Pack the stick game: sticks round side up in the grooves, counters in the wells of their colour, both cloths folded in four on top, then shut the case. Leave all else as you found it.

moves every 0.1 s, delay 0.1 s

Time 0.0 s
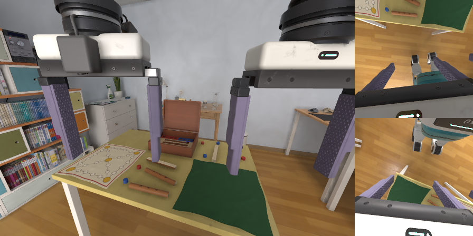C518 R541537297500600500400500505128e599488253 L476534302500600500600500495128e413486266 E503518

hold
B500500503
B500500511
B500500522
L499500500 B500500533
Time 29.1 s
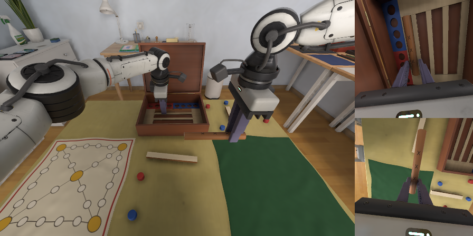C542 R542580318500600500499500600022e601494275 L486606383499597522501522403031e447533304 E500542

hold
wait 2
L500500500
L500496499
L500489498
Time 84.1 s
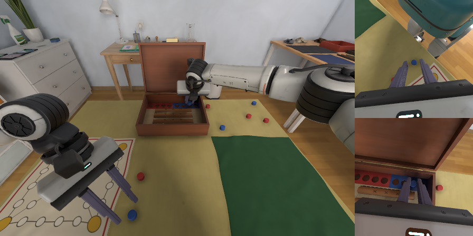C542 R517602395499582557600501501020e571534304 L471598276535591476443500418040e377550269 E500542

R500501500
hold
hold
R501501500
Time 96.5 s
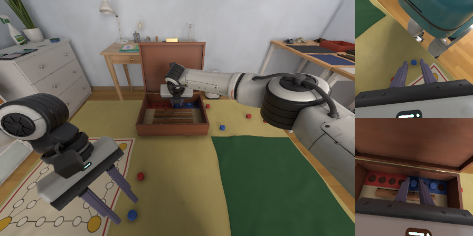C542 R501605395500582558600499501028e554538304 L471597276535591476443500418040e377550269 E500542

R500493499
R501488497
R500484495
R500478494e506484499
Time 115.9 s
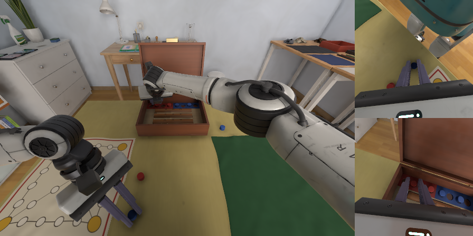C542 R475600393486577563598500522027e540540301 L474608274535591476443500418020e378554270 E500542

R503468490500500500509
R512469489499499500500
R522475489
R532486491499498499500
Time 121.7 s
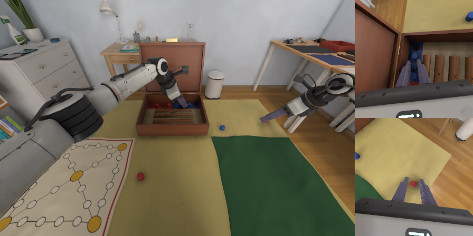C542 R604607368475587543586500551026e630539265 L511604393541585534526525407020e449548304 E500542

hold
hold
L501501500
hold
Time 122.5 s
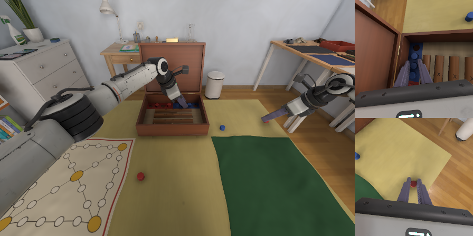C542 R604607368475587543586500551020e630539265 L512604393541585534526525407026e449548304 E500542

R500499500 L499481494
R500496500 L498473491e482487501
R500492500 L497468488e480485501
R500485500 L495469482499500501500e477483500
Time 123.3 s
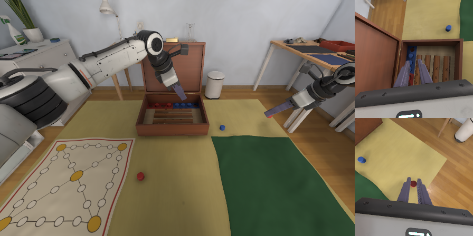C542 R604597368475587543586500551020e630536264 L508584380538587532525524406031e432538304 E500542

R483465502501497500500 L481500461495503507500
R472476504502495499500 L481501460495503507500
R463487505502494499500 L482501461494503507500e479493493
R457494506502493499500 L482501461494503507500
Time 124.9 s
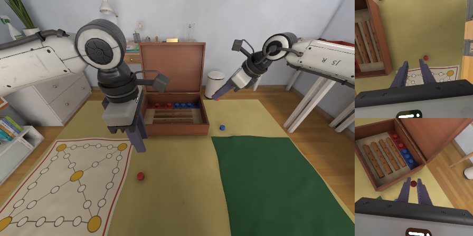C542 R541582377462583542561488578020e609529287 L475584312504600504503503400036e401531293 E500542

R457500506502493500500 L497533480
R457500506502493499500e472496515 L499536486
R457499505503493499500 L500534490
R458499506503493499500 L500529494
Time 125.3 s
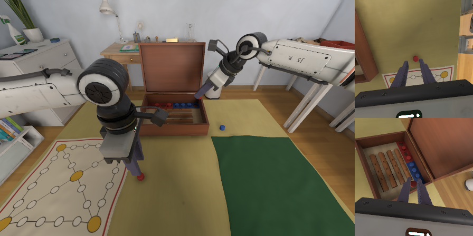C542 R519582380459582540551484585020e595528296 L473599301500600500501500400036e399540292 E500542

R458500506503492499500 L500523498
R457500506503492499500 L500516500
R458500505503493500500 L500510500
R458501505503493500500
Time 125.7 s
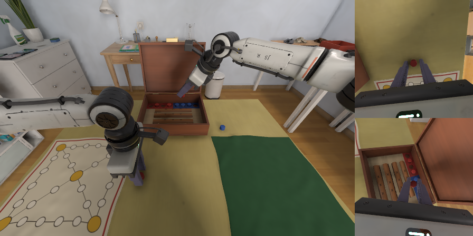C542 R503581382456581538541480589020e583529301 L473607300500600500501500400036e398543291 E500542

R459504507503493499500 L500501500
R465514510502494499500
R473524513502496500500
R485530514502498500500
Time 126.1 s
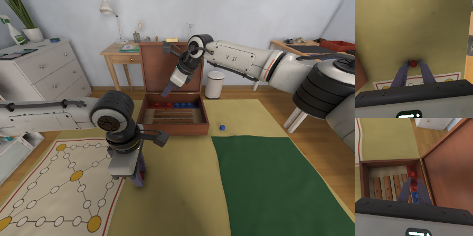C542 R486584385453580536531477592020e566533304 L473609301500600500501500400036e398544291 E500542

R494532513
R499529511
R500523508
R500516505
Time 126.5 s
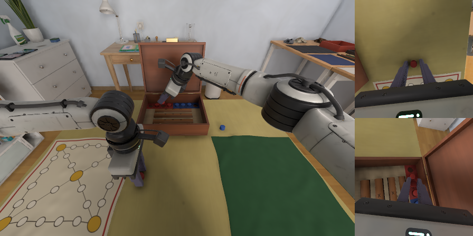C542 R481599391452580536530476592020e555543304 L473609301500600500501500400036e398544291 E500542

R500510503
R500504502
hold
R500500500
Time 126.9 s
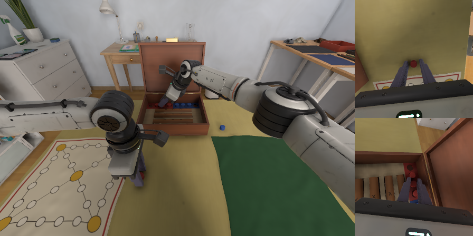C542 R481602392452580537530475592020e553544304 L473608301500600500501500400036e398544291 E500542

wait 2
R500501500
R500503500
R500503500
R500503500
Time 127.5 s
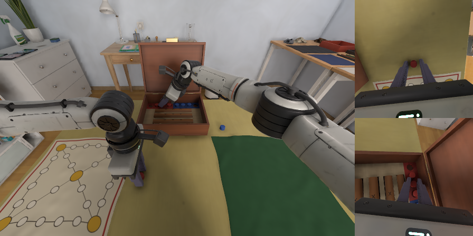C542 R481603392452580537530476592020e553544304 L473609301500600500501500400036e398544291 E500542

hold
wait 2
R500500500500500500510 L500500500500500500464
R500500500500500500506
hold
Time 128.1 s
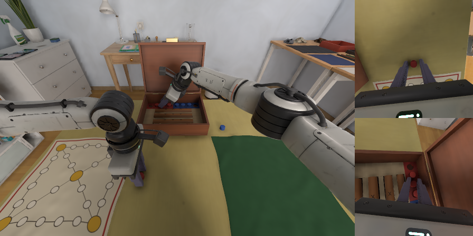C542 R481604393452580537530475592020e553545304 L473609301500600500501500400036e398544291 E500542

hold
hold
hold
hold
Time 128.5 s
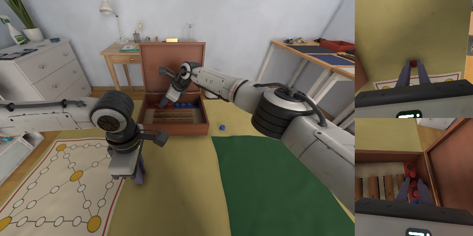C542 R481604393452580537530475592026e553545304 L473609301500600500501500400020e398544291 E500542

hold
R500497499
R500492497
R501486496
R502480494
R502473491
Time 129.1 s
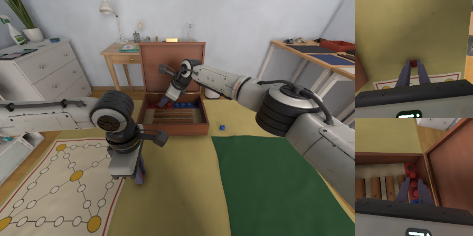C542 R481600391452580537530475592026e555543304 L473609301500600500501500400020e398544291 E500542

R503468489
R509466486499499499500
R516469483498498497510
R527480482496497494500 L500497501
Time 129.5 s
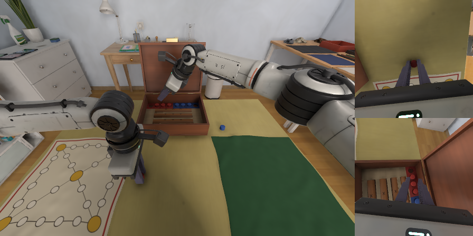C542 R484587387453580537529475592026e564535304 L473609301500600500501500400020e398544291 E500542

R536492483494496492500 L500493502
R541498483494496491500 L500487503
R541501483494496490500 L500482504
R542501483493495490500 L500475505
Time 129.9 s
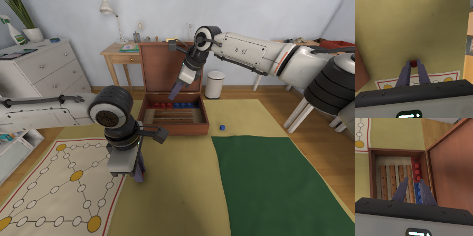C542 R498582379460587529522479595036e574529303 L473605301500600500501500400020e398542291 E500542

R542502484493495490500 L500470506e502481501
R542501484494496490500 L500467510
R542501483494496490500 L500467514501500500500
R542501483494496489500 L499473522502500500500
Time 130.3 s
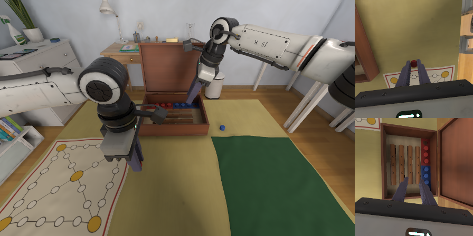C542 R516582372472594519513485598036e581526301 L473593304500600500501500400020e399536292 E500542

R542500484494496489500e511490494 L499480530503500501500
R542500484493496490500 L499488535504500500500
R542501484493496490500 L498495538506500500500
R541506483494496490500 L498499540506500500500
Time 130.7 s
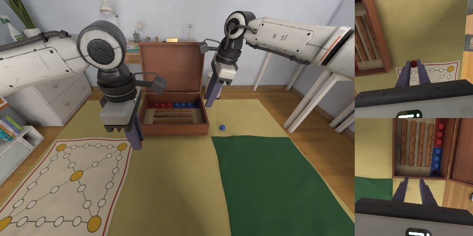C542 R535582365486599508505492600036e588522298 L473584316500600504501504400020e402531293 E500542

R537512483495496491500 L498500539506500500500
R526523486496497494500 L498500539506499500500e508497504
R513534489498499497500 L498500539505500500500e508496504
R505539492499500498500 L498500540505500500500
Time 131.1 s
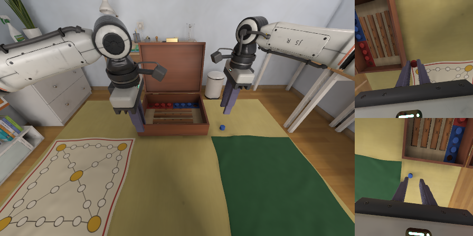C542 R550588358498600501499499600036e594523295 L472583334500599512501512401020e405531295 E500542

R501536494 L498500539506500500500
R500530497 L498500539506500500500
R500524499 L498499539506500500500
R499517500 L499499539506500500500
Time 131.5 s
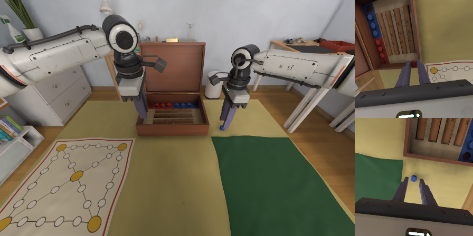C542 R552603355500600500499500600036e597530295 L471583351500598519501519402020e410531297 E500542

R499510500 L499500539505500500500
R500504500 L498500539505500500500
L498501539506500500500e517498506
L498504538506500500500
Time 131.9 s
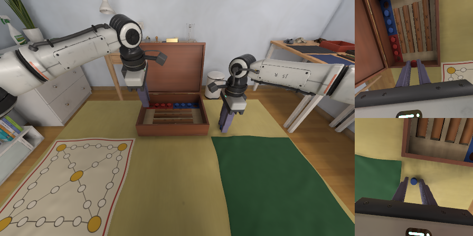C542 R551609355500600500499500600036e597532296 L470583368500597525501525403020e417532300 E500542

L498509536505500500500
L498519531504500500500
L498526526
L498529520
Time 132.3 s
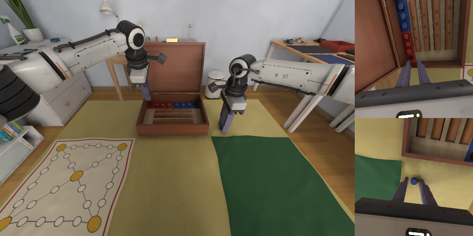C542 R552608355500600500499500600036e597532296 L469587384500595531501531405020e425533302 E500542

L498530514
L499526511
L499520508
L499513505
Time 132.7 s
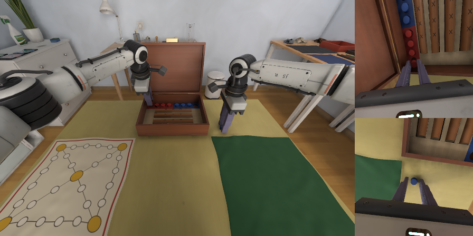C542 R552608355500600500499500600036e597532296 L468601391500595532501532405020e432541304 E500542

L500508503
L500504502
hold
hold
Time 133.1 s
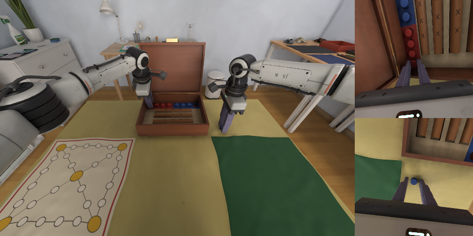C542 R552608355500600500499500600036e597532296 L468604392500595532501532405020e433542304 E500542

hold
L500501500
L500502499
L501503499
L500503500501499500500
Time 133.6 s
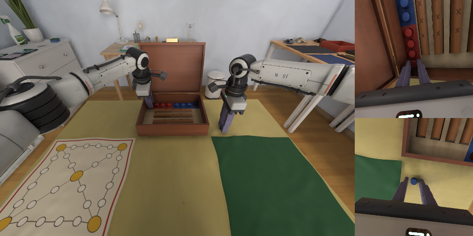C542 R551608355500600500499500600036e597532296 L468604392500595532501532405020e433542304 E500542

hold
L500500500
hold
hold
R500500500500500500464 L500500500500500500510
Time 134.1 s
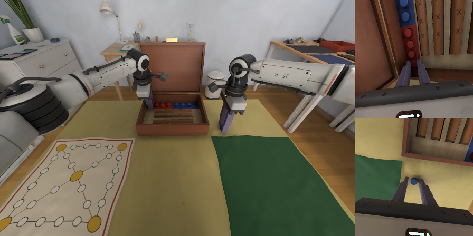C542 R552608355500600500499500600036e597532296 L468605392500594533502533406020e432543304 E500542

L500500500500500500506
hold
hold
hold
hold
